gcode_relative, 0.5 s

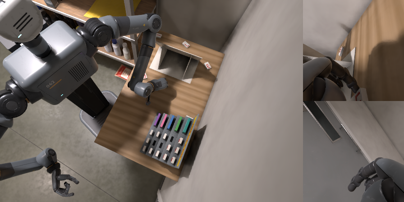R 420 -368 116, 87 44 -21, 47 -87 14, 23, tips 16 19 123, 26 74 125, 6 44 75, -13 40 67. L 328 384 40, -35 36 -87, -55 -83 -12, 13, tips 15 -26 123, 25 -67 124, 6 -44 67, -13 -40 60. Base. Camera 614 0 1145, -21 22 -95, 72 69 0

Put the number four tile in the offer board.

T1 G91 G1 X0.0 Y0.0 Z0.0 A0.0 B0.0 C0.0 S23.6
T2 G91 G1 X7.4 Y-4.6 Z25.8 A-1.9 B7.4 C-6.6 S0.0
T2 M100 (index) 1.0 -0.9 0.9
T2 M100 (middle) 0.0 -1.1 -4.2
T2 M100 (ring) 0.0 -1.0 -1.4
